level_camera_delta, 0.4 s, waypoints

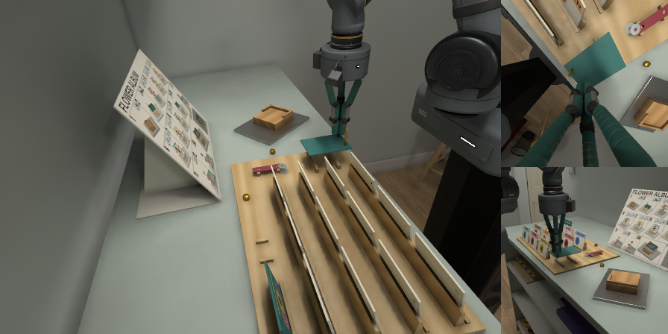R 184 378 668, -1 100 0, -96 -1 -29, 3. Camera 461, -5 58 82, 100 9 0

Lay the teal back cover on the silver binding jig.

R455463572501478500497
